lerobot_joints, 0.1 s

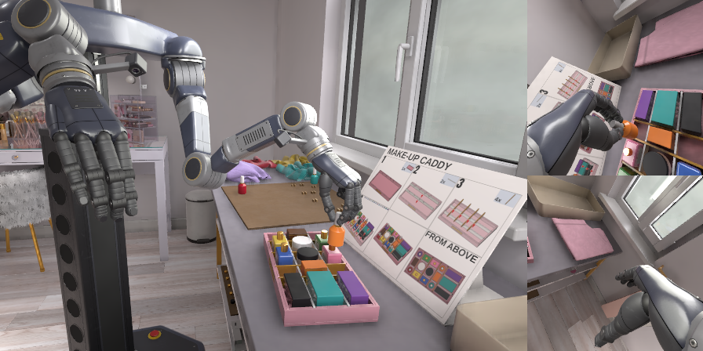R joints 81 69 -65 127 54 -100 49, 401 -332 1013, 0 0 -100, 94 -34 0, 96, tips 15 -12 123, 21 106 124, 4 106 125, -13 107 122, -28 104 102. L joints -33 41 29 82 -13 -79 -11, 602 68 890, 3 0 -100, -98 21 -3, 5, tips 14 -37 123, 24 -57 125, 6 -58 125, -10 -43 56, -22 -42 51. Torso joints 558. Base. Camera 762 -610 1143, -43 87 -24, 89 45 2
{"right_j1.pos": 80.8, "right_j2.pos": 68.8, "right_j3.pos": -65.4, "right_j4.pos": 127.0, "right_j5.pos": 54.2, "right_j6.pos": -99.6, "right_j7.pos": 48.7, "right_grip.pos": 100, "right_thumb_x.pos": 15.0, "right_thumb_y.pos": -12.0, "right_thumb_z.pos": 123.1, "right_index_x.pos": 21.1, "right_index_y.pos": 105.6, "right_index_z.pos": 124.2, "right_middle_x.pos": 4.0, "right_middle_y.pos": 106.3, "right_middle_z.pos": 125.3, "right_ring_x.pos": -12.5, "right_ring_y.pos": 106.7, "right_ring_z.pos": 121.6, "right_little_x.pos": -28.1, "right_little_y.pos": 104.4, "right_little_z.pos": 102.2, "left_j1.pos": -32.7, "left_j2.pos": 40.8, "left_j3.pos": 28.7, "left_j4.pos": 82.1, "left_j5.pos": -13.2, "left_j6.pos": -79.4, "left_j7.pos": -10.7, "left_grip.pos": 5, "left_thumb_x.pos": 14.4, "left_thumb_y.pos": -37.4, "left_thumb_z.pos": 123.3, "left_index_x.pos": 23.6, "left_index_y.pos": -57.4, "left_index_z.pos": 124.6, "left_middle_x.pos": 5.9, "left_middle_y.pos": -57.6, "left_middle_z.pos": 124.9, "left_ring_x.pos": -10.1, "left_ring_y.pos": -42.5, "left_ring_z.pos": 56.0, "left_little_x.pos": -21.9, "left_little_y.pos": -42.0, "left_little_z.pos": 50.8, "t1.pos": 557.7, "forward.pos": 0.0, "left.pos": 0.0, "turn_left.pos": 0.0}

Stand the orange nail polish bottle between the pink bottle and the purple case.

{"right_j1.pos": 80.8, "right_j2.pos": 68.8, "right_j3.pos": -65.4, "right_j4.pos": 127.0, "right_j5.pos": 54.2, "right_j6.pos": -99.7, "right_j7.pos": 48.7, "right_grip.pos": 100, "right_thumb_x.pos": 14.9, "right_thumb_y.pos": -12.0, "right_thumb_z.pos": 123.1, "right_index_x.pos": 21.1, "right_index_y.pos": 105.6, "right_index_z.pos": 124.3, "right_middle_x.pos": 3.9, "right_middle_y.pos": 106.3, "right_middle_z.pos": 125.3, "right_ring_x.pos": -12.6, "right_ring_y.pos": 106.7, "right_ring_z.pos": 121.6, "right_little_x.pos": -28.2, "right_little_y.pos": 104.3, "right_little_z.pos": 102.2, "left_j1.pos": -32.5, "left_j2.pos": 40.6, "left_j3.pos": 28.5, "left_j4.pos": 78.4, "left_j5.pos": -13.1, "left_j6.pos": -75.3, "left_j7.pos": -9.7, "left_grip.pos": 0, "left_thumb_x.pos": 16.4, "left_thumb_y.pos": -51.3, "left_thumb_z.pos": 118.3, "left_index_x.pos": 21.6, "left_index_y.pos": -49.4, "left_index_z.pos": 121.6, "left_middle_x.pos": 5.4, "left_middle_y.pos": -49.7, "left_middle_z.pos": 121.1, "left_ring_x.pos": -10.6, "left_ring_y.pos": -42.0, "left_ring_z.pos": 56.7, "left_little_x.pos": -21.5, "left_little_y.pos": -41.7, "left_little_z.pos": 51.0, "t1.pos": 557.7, "forward.pos": -0.2, "left.pos": 0.0, "turn_left.pos": 0.0}
